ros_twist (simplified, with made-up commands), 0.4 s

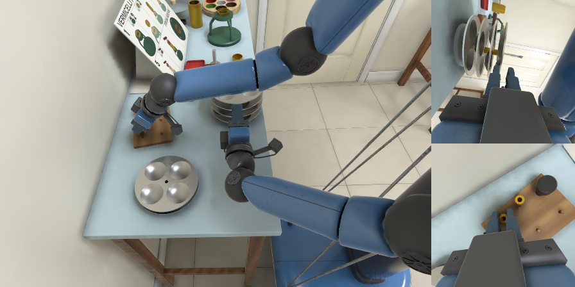R 688 -253 862, 57 -21 -80, -34 -94 0, 16. L 390 -225 937, 0 -100 1, 1 1 100, 16. Base. Camera 414 275 1442, 5 -61 -79, -100 0 -6

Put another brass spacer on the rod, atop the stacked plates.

right_twist: {linear: {x: 0.000, y: 0.000, z: 0.019}, angular: {x: 0.00, y: 0.00, z: 0.00}}
right_gripper: {position: 0.000}
left_twist: {linear: {x: 0.000, y: 0.000, z: 0.000}, angular: {x: 0.00, y: 0.00, z: 0.00}}
left_gripper: {position: 0.016}
cmd_vel: {linear: {x: 0.000, y: 0.000}, angular: {z: 0.000}}
